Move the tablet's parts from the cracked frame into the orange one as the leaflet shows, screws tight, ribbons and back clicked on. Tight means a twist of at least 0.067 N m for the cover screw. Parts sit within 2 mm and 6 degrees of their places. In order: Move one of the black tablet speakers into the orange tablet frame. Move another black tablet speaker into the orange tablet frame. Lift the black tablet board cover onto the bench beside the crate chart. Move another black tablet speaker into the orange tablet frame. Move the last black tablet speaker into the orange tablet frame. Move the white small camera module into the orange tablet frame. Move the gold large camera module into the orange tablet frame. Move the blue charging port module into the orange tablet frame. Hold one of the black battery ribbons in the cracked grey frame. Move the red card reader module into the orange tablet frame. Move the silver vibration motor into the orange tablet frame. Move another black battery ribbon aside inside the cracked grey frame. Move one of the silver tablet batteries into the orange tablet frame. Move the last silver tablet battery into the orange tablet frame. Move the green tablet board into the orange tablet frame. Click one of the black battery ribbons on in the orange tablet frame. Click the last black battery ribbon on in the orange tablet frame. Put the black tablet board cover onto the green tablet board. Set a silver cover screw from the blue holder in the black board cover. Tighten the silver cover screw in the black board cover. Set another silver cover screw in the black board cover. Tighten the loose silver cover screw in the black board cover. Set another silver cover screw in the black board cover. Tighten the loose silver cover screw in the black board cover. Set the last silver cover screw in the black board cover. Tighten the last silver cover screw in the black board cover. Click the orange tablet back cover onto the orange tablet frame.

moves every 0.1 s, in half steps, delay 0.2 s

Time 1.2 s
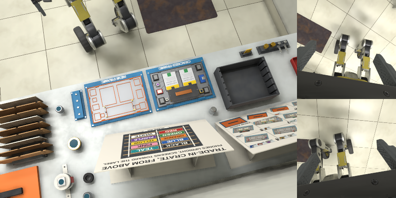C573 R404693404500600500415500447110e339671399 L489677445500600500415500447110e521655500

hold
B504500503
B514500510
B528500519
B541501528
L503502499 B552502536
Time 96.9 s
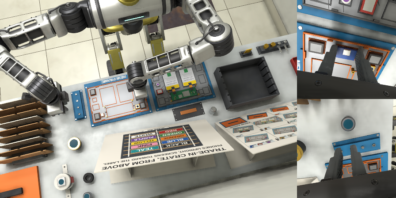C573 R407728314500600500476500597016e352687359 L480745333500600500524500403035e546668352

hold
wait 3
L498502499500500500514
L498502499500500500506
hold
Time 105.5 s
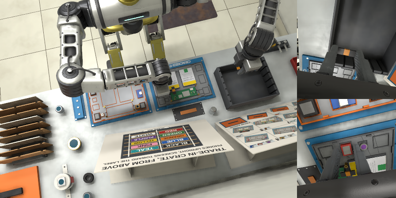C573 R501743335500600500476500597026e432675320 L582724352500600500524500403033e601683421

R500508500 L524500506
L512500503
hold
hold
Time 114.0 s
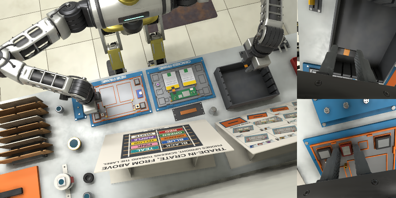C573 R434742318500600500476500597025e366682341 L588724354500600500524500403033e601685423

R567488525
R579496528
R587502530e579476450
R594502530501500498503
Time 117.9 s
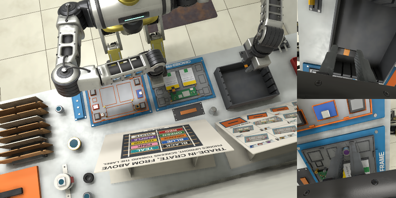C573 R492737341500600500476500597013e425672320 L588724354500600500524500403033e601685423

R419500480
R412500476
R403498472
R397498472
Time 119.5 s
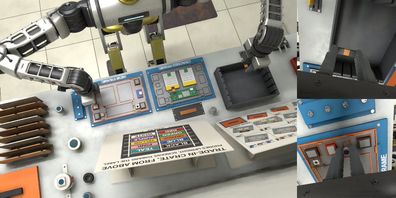C573 R431742326500600500476500597013e362683345 L588724354500600500524500403033e601685423

hold
hold
hold
R499500502
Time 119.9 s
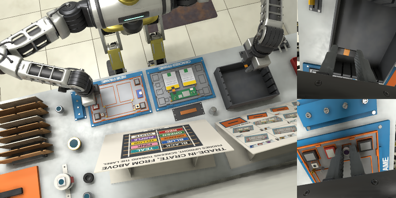C573 R431743326500600500476500597013e362684344 L588724354500600500524500403033e601685423

R499502502
R499502502
R501504503
R501504503
R500504500
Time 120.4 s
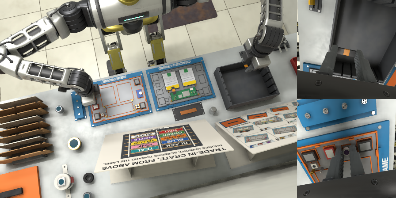C573 R431743326500600500476500597013e362684345 L588724354500600500524500403033e601685423

hold
R500502500
hold
hold
hold
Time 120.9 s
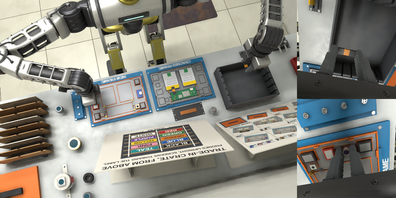C573 R431744326500600500476500597013e362684344 L588724354500600500524500403033e601685423

R500502500
R500504500
R500504500
R500504500
hold
R500504500
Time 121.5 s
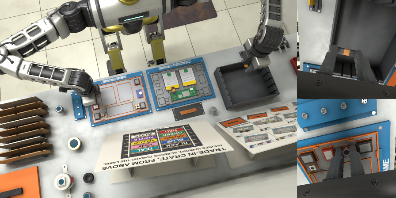C573 R431745326500600500476500597013e362684344 L588724354500600500524500403033e601685423

hold
hold
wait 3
R500502500500500500505
hold
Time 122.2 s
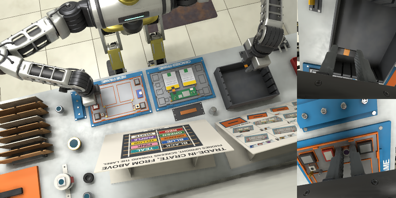C573 R431745326500600500476500597013e362684344 L588724354500600500524500403033e601685423

hold
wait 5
R500494500
R502486501
R506474501
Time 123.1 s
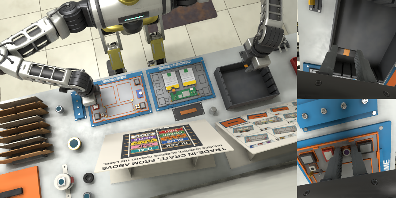C573 R431745326500600500476500597018e362684344 L588724354500600500524500403033e601685423

R514466502
R533470504
R553480508
R573490508e563470447
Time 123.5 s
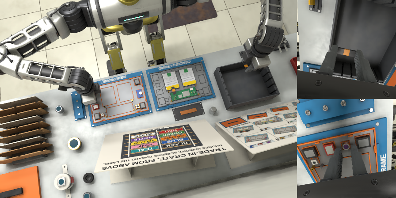C573 R434739326500600500476500597018e365682342 L588724354500600500524500403033e601685423

R589496507
R599498509
R602500512501500498523
R604502513e603482454
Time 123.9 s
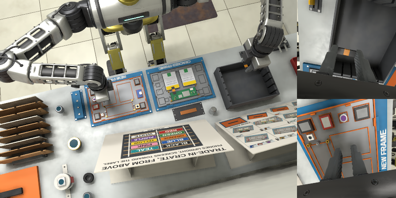C573 R450737328500600500476500597018e381676329 L588724354500600500524500403033e601685423

R602504512
R604502513
R604502513
R605502514
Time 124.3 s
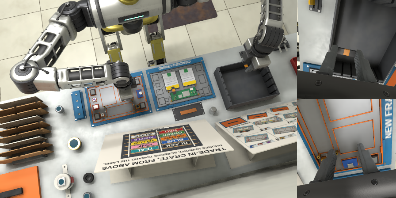C573 R472738331500600500476500597041e405673321 L588724354500600500524500403033e601684423

R604502513
R598500511e598496506
R591500507
R581500505
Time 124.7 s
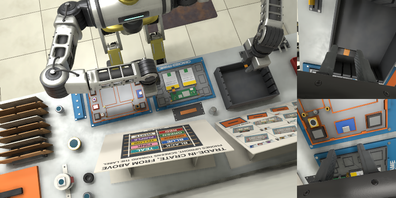C573 R495738334500600501476499597041e427673320 L588724354500600500524500403033e601684423

R567502506
R555514505
R544526504
R527528503
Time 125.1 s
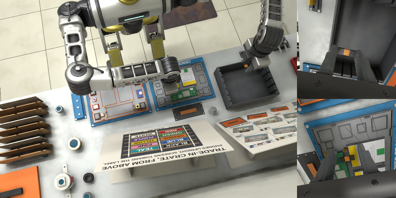C573 R511738335500600500476500597041e442675323 L588724354500600500524500403033e601684423

R511520500
R501514498
R498508499
hold
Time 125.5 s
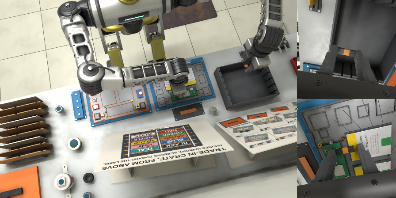C573 R516743336500600500476500597041e446678324 L588724354500600500524500403033e601684423

hold
hold
R498504499500500500489
hold
hold
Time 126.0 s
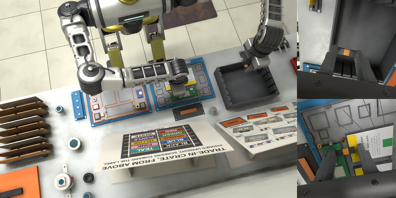C573 R516744336501600500476500597033e446678323 L588724354500600500524500403033e601684423

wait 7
R499500502
R499496502
R499490502
R496484500
R481482498
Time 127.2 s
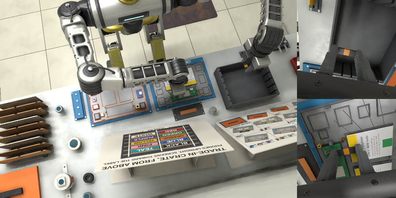C573 R516743336500600500476500597033e446677324 L588724354500600500524500403033e601684423

R466484498
R455492498
R450500495
R454506495
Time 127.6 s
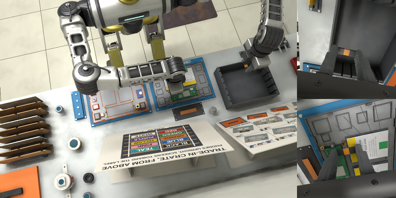C573 R511740336501600500476500597033e439675322 L588724354500600500524500403033e601684423

R464510497
R477518498
R486522498
R494520499
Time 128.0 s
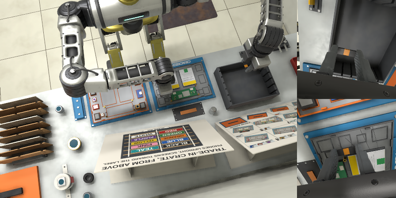C573 R502741335501600500476500597033e432676320 L588724354500600500524500403033e601684423

R498512499
R500506500
R500504500
hold
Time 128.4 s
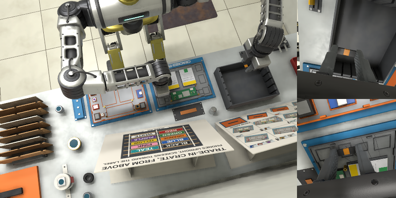C573 R501745335500600500476500597033e431677320 L588724354500600500524500403033e601684423

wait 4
R500500500
hold
hold
hold
R500500500500500500515
R500500500500500500507
hold
hold
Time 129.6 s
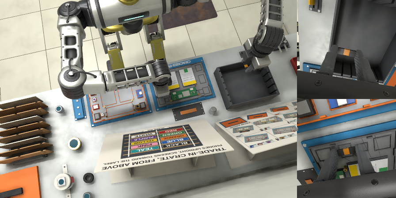C573 R501745335500600500476500597048e431677320 L588724354500600500524500403033e601684423

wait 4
R500494500
R502486501
R508474506
R516468514
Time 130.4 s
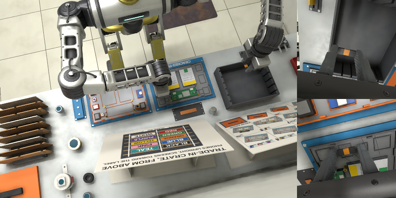C573 R501744335500600500476500597040e431676320 L588724354500600500524500403033e601684423

R520472520500492500500
R521482522500484500500
R515492515500474500500
R508498508500468500500
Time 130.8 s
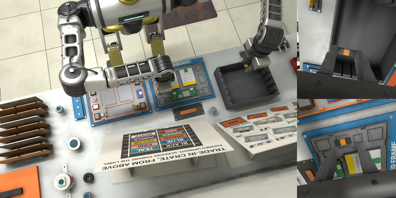C573 R504738338501600500472500596040e435674321 L588724354500600500524500403033e601684423

R503502503500464500500
R503502503500462500500
R503500503500462500500
R501500503500464500500
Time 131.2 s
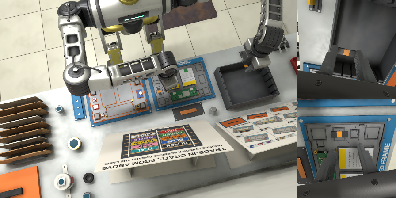C573 R506738340500600500450500586040e437675321 L588724354500600500524500403033e601684423

R501502503500464500500
R503502503500464500525
R503500503500462500500
R504500502500462500500
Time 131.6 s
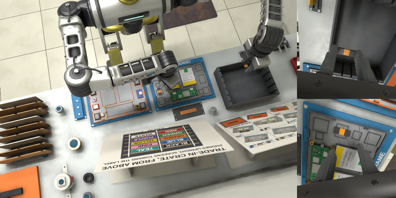C573 R506738340500600500428500569041e437676321 L588724354500600500524500403033e601684423

R504500502500464500500
R504500502500464500500
R501500503500464500500
R501500503500464500500
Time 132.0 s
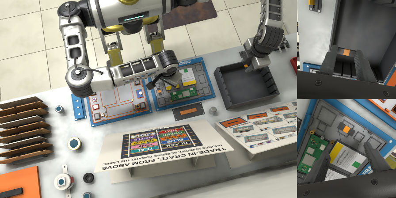C573 R507738341500600500412500547065e438678321 L588724354500600500524500403033e601684423

R503500503500464500500
R503500503500462500500
R503500503500462500500
R501500503500464500500
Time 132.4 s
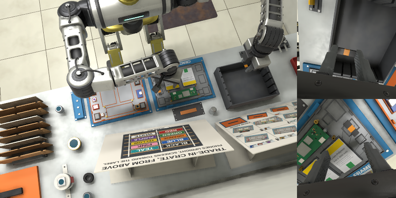C573 R508738342500600500402500517065e438679321 L588724354500600500524500403033e601684423

R503498503500464500500
R503500503500464500500
R507500505500466500500
R509504509500470500500
